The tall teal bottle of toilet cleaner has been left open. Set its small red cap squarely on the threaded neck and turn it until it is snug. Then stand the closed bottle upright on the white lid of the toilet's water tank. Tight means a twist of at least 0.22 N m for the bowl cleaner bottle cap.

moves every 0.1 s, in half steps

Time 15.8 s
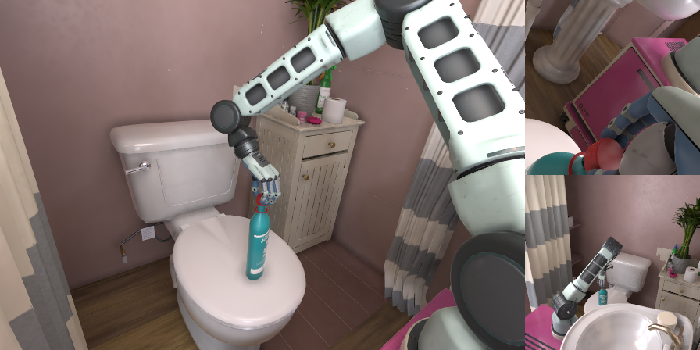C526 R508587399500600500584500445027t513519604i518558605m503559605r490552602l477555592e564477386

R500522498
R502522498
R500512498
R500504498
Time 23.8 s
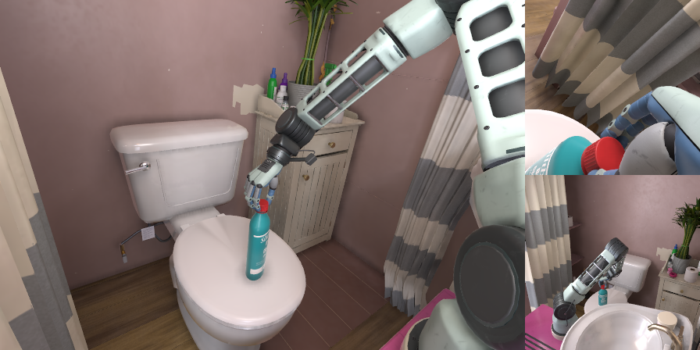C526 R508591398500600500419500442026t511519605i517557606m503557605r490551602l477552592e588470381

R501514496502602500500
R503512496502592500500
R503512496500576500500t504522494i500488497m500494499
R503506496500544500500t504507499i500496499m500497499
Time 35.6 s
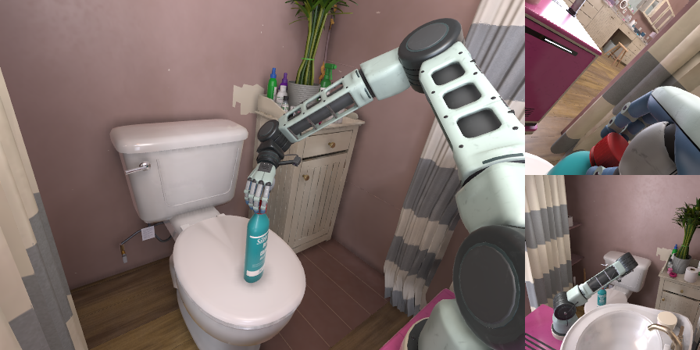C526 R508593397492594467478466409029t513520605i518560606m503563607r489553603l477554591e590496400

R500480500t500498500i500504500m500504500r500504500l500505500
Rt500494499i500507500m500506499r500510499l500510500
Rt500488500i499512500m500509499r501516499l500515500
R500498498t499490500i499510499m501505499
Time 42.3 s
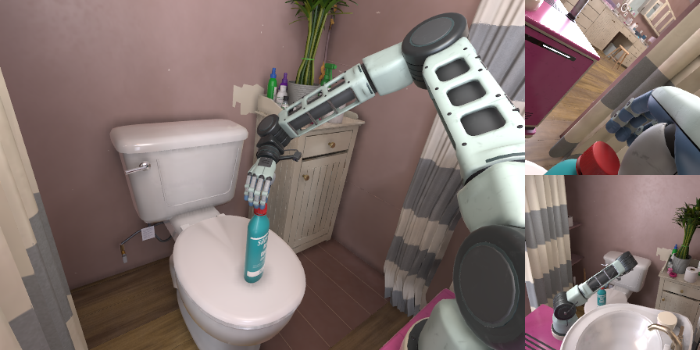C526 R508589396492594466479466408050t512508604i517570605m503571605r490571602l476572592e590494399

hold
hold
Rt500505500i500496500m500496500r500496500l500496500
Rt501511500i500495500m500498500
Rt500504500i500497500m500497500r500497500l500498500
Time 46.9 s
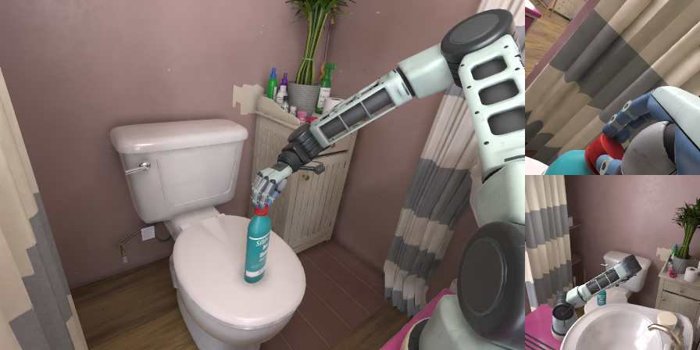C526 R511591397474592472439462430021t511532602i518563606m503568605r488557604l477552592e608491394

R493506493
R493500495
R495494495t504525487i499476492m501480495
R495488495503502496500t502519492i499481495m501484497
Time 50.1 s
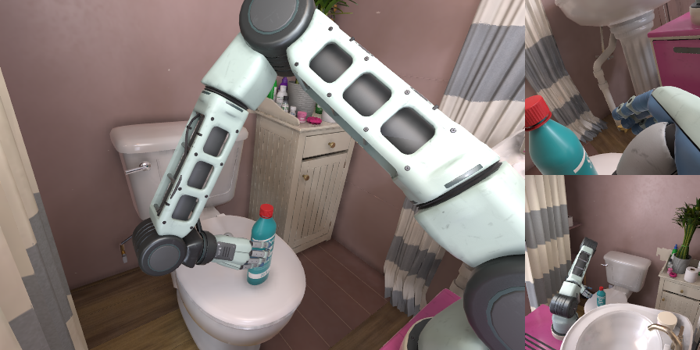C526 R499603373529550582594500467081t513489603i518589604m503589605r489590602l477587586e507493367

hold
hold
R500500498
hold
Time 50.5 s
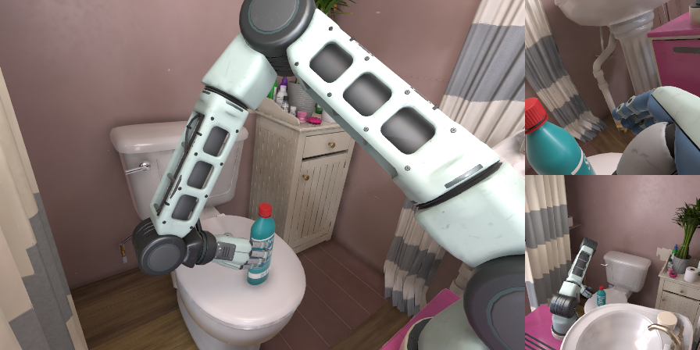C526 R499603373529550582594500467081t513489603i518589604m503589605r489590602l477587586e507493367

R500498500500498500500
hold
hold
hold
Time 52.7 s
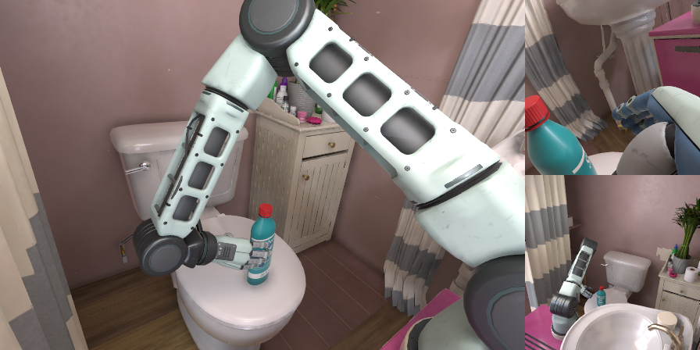C526 R500604374528550582595500468081t513489603i518589604m503589605r489590602l477587586e508494368

R537532545
R539540558
R532538559
R521530551
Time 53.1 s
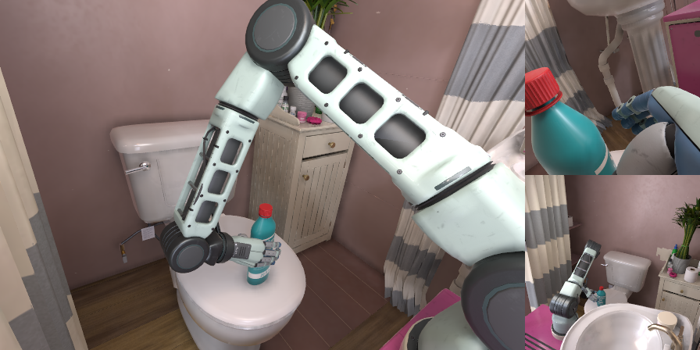C526 R508613386528550582595500468081t513489603i518589604m503589605r489590602l477587586e511499374

R515524539
R511518530e512518522
R507508518e510510514
hold
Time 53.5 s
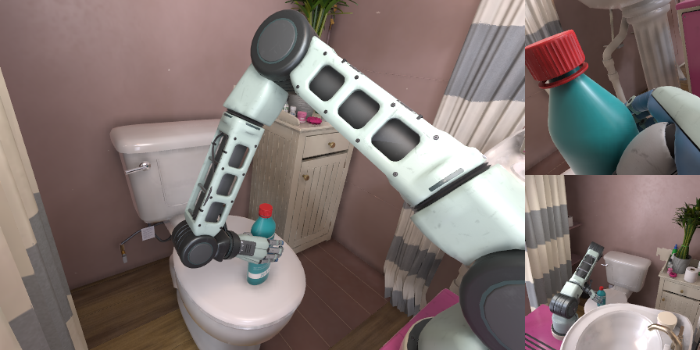C526 R510617393528550582595500468081t513489603i518589604m503589605r489590602l477587586e513502378

hold
Rt500508501i500493501m500495500r500496500l500497502
Rt500509501i500490501m500494500r500495500l500496502
Rt500508501m500494500l500496502
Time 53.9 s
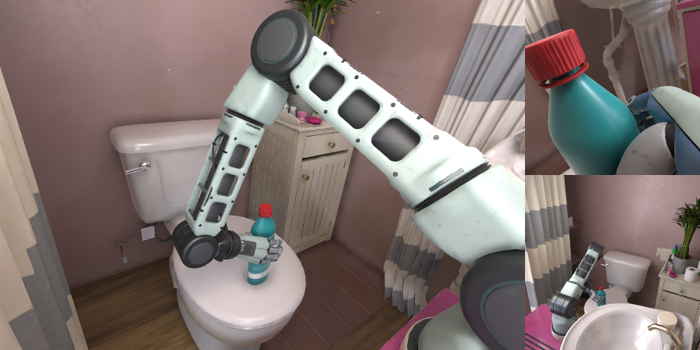C526 R510617393528550582595500468073t513497604i518581605m503585605r489586602l477584588e513502378

Rt500506500i500493500m500494500r500496500l500497502
Rt500506500i500493500m500494500r500496500l500499500
Rt500505500i500493500m500494500r500496500l500498501
Rt500506500i500493500m500494500r500496500l500495502
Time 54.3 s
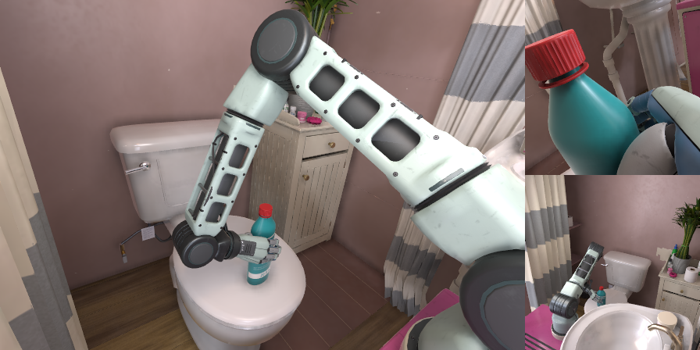C526 R510617393528550582595500468059t513503604i518573605m503578605r489581602l477580590e513502378

Rt500506500i500494500m500495500r500496500l500495502
Rt500501500i500494500m500495500r500496500l500495502
Ri500499500m500495500r500496500l500495501
Rm500495500r500496500l500496500
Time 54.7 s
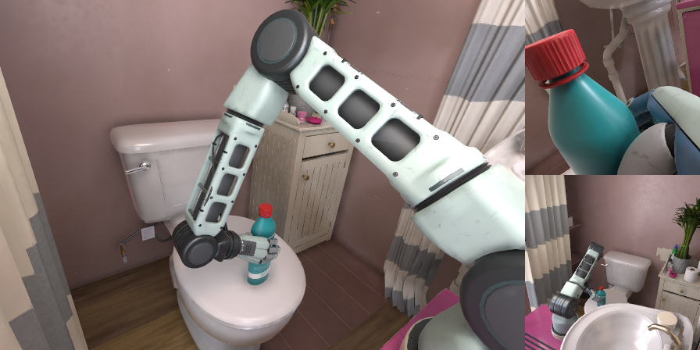C526 R510617393528550582595500468054t513504604i518570605m503571605r489576602l477572592e513502378

Rm500495500r500496500l500497500
Rm500495500r500495500l499497499
Rt500506500i500497500m500499500r500492500l499495500
Rt500516500i499492500m500498500r500492500
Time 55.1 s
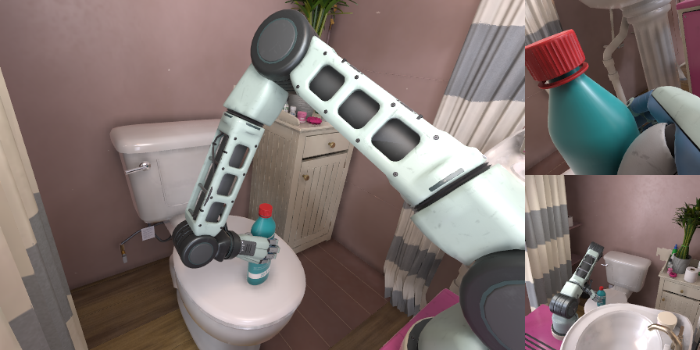C526 R510617393528550582595500468053t513504604i518570605m503569605r489569602l477567592e513502378

Rt501526497i499487499m500495499r500494500l500498500
Rt501527496i499485498m500493498
Rt501526496i500484498m501491498r500496499l500499500
Ri500483498
hold
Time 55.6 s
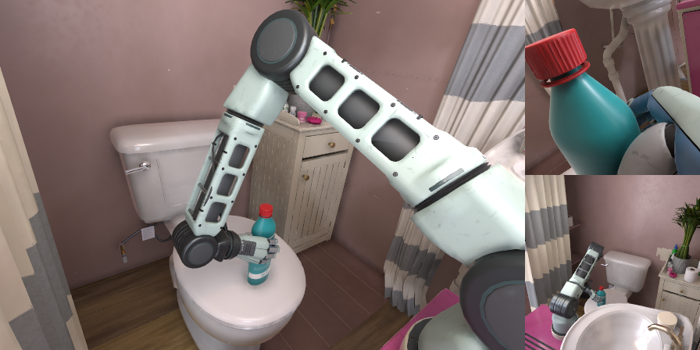C526 R510617393528550582595500468050t513507605i518569605m504569605r489567602l476565592e513502378

Rt501526496
R500494500
R497476504
R492452511
R487424516
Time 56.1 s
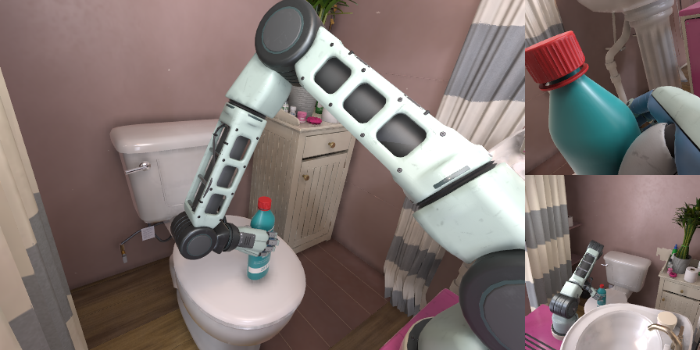C526 R509610394528550582595500468050t511507605i518569605m503569605r489567602l476565592e514498377

R486404520
R486396522500490500500t504526496m500491499e544422471
R486394524500478500500e549418466
R486394524500472500500
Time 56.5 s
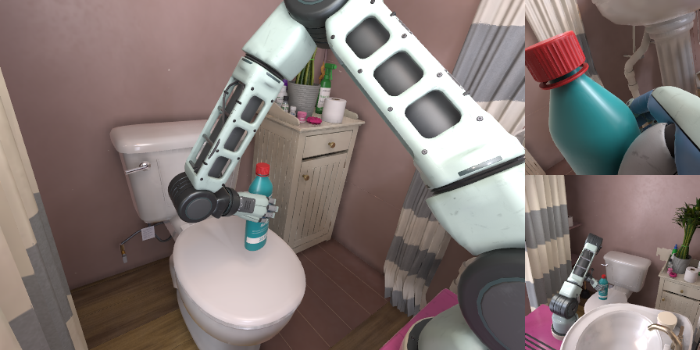C526 R506588400519550584598500478050t512507605i518569605m503569605r489567602l476565592e524481371

R486394522500470500500
R486392524502468500500
R487392526502468500500
R485398528500468500500
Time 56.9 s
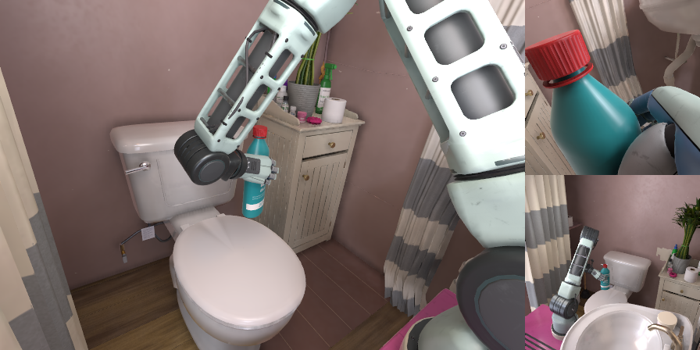C526 R502565406498550587600500502049t512507605i518569605m503569606r489567602l476565592e536463358

R480398533500468500500e566438449
R477404541500468500500
R471408548500468500500
R466416555500468502500
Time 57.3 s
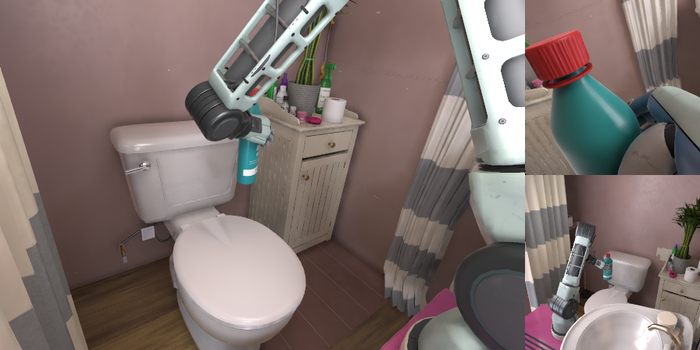C526 R495546416478550584597500526049t512507605i518569605m503569606r489567602l476565592e549451348

R460422564500468502500
R457432572500468500500
R451444579502468500500
R449458582502468502500e516508525
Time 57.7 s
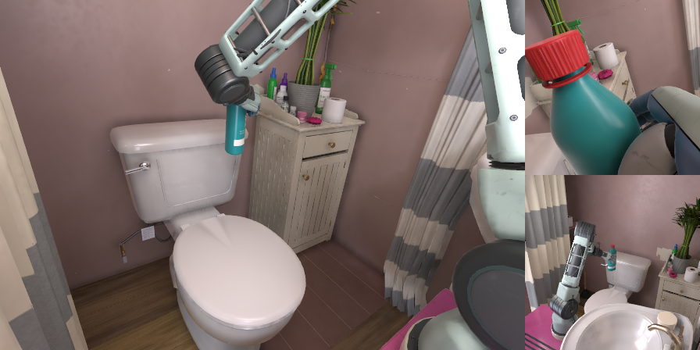C526 R485532432458550576588500548049t512507605i518569605m503569606r489567602l476565592e555448345

R446470586500468502500
R446480588500468502500
R444488588500468500500
R443496589500468500500
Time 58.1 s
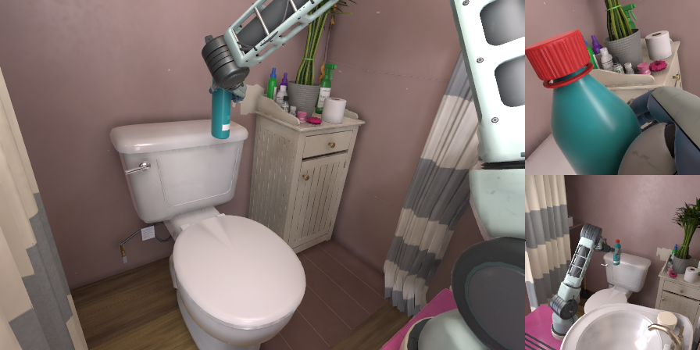C526 R472529452442551564574499568049t512507605i518569605m503569606r489567602l476565592e556453354

R443502591500468502500
R445504592500468502500e460534533
R445504592500468502500t504526496m500491498r501497500e433530512
R442500589500468502500e428538516
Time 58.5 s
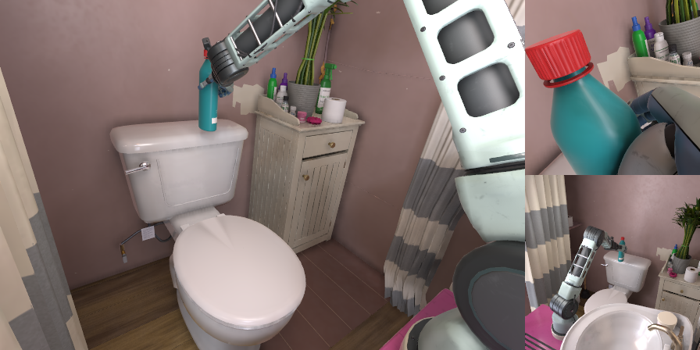C526 R459530471428550548555500583049t513507605i518569605m503569606r489567602l476565592e548460362

R445502592500468502500e434550531
R442502595500468502500e432564541
R443502591500470502500e430574542
R441502593500472502500e415590542
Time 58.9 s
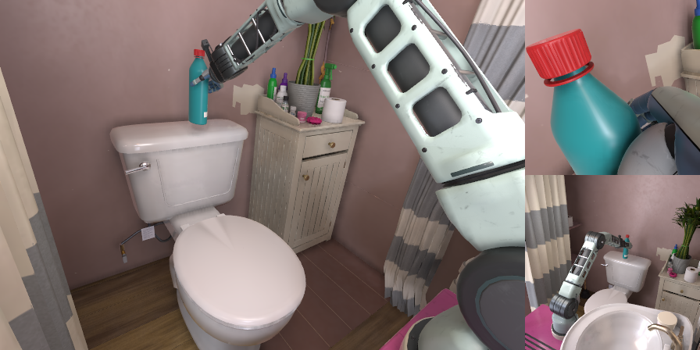C526 R447531492418550529534500594049t513507605i518569605m503569605r489567602l476565592e534473369

R442502587500478502500e419602545
R452500567500488500500e435596537
R467500551e449580525
R477498526e467552514
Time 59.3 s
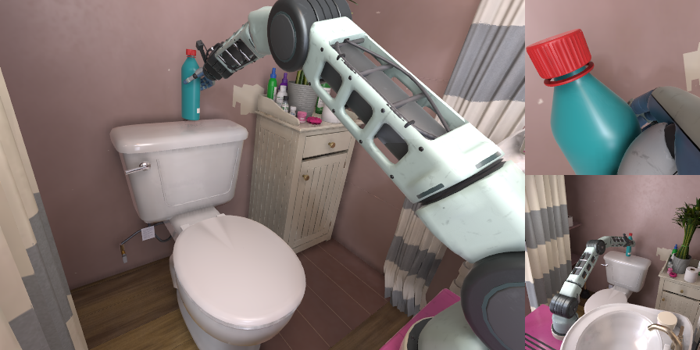C526 R438532505417551522526500597049t513507605i518569605m503569605r489567602l476565592e519492377

Re489518504
hold
hold
R500516498
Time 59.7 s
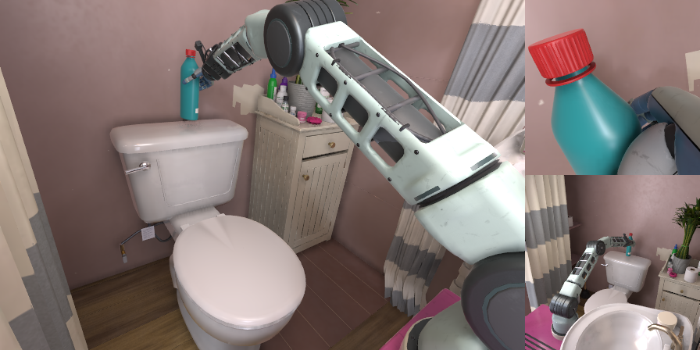C526 R437533506416550523526500596049t513507605i518569605m503569605r489567602l476565592e517494377

R501534496
R500538498
R501526496
R502520498t502526496
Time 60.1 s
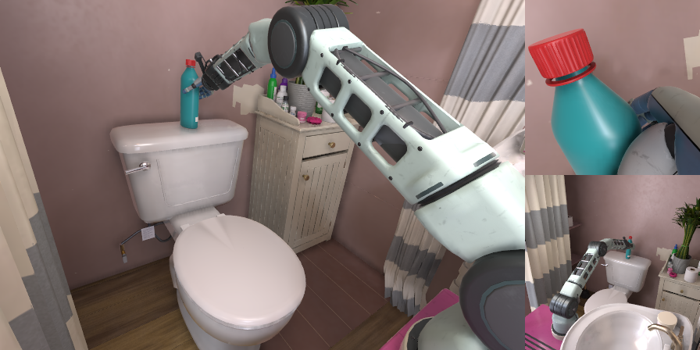C526 R437541506417550523527500596049t513507605i518569605m503569605r489567602l476565592e519496380

R502514498
R502508498
hold
R501506496
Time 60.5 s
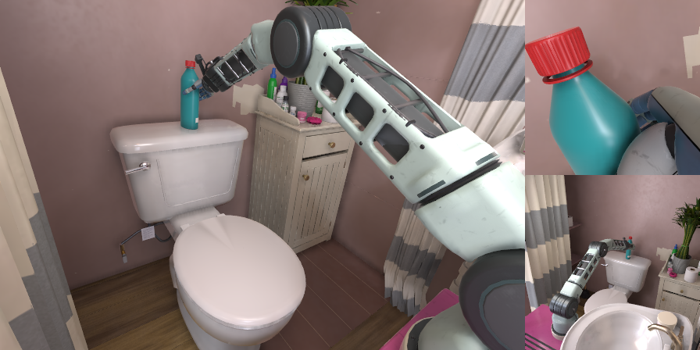C526 R437542506416550523527500596049t515507605i518569605m503569605r490566602l476565592e521496381

Rt499526496
R500506498
R500508498t499520498i499488499m500494499r500498500
R500508498t500507500i500496500m500498500r500499500
Rt500499500i500501500m500501500r500501500l500501500
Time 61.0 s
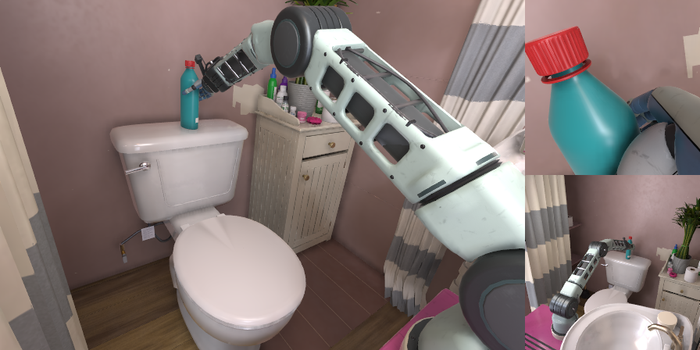C526 R437542506416550523527500596051t515506605i519570606m503569605r490567602l476565592e521496381

Rt500498500i500502500m500502500r500502500l500503500
Rt499497500i500503500m500504500r500504500l500504500
Rt499497500i500504500m500505500r500505500l500504500
Rt498491500i499510500m500511500r500513500l500514497
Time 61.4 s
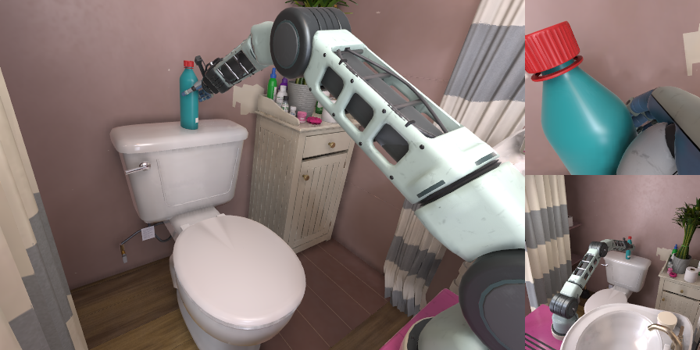C526 R437543506416550523527500596060t515501605i519574606m503574606r490571602l476570592e521496381

Rt497491500m500509500
Rt497493499
hold
R502496498t499494498i500506500m500506500r500507500l500505497
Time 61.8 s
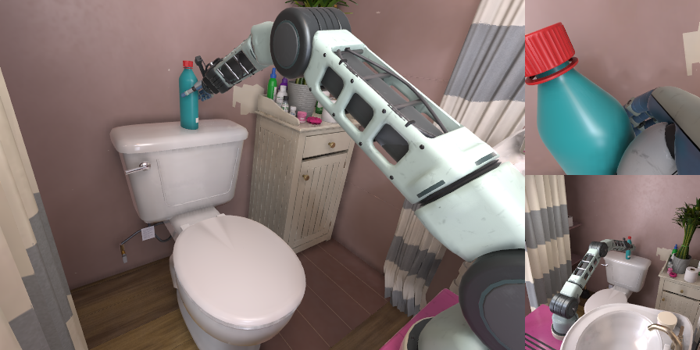C526 R437543506416550523527500596076t512493604i518582606m503582606r490581602l476582589e521496381

R515490495t500495499i500507499m500508500r500509500l500506497e527484507
R530480491t501497500i500506499
R543468487
R550464482
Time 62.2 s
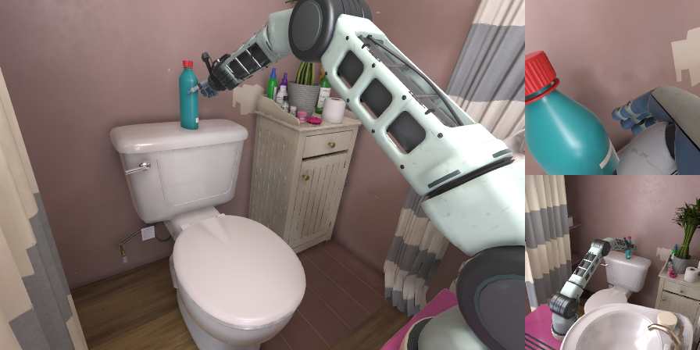C526 R444539504416550523527500596081t513489603i518589604m503589606r490590602l476588586e528490382

R567450479
R577440477
R579436477
R575436479
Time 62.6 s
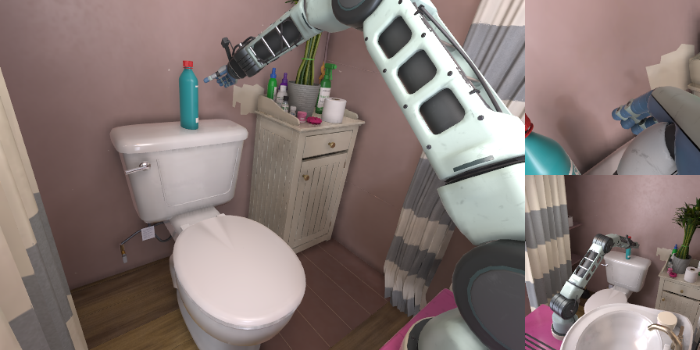C526 R461526499417550523527500596081t513489603i518589604m503589606r490590602l476588586e545476379

R560444482
R541458487
R522476492
hold
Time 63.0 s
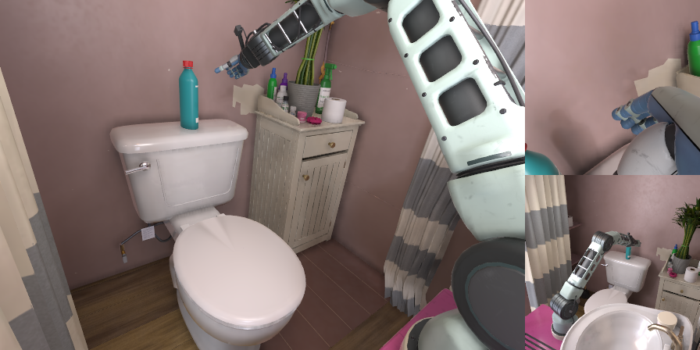C526 R468519497417550523527500596081t513489603i518589604m503589606r490590602l476588586e553469374

hold
hold
R500496498
hold
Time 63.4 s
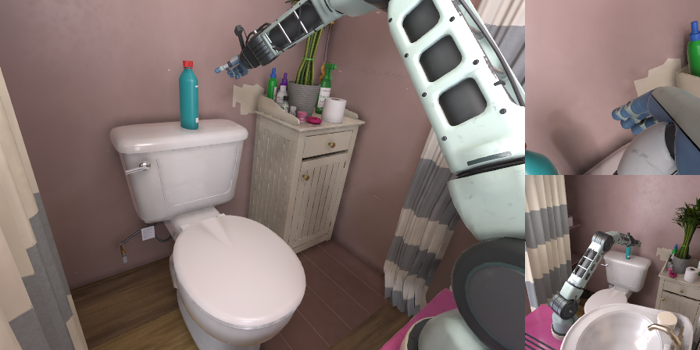C526 R468519497417550523527500596081t513489603i518589604m503589606r490590602l476588586e553469374

hold
R500498498
hold
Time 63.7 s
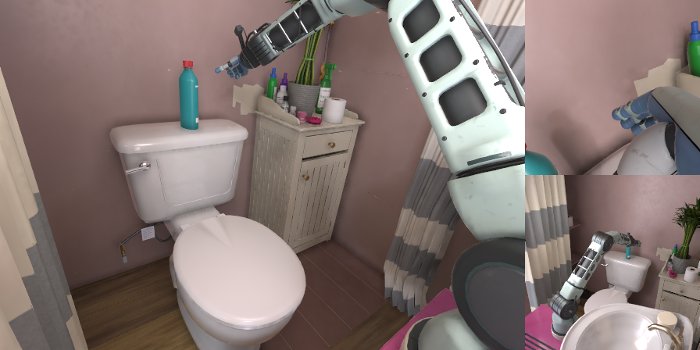C526 R469519497417550523527500596081t513489603i518589604m503589606r490590602l476588586e553469374

hold
hold
hold
hold
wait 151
done
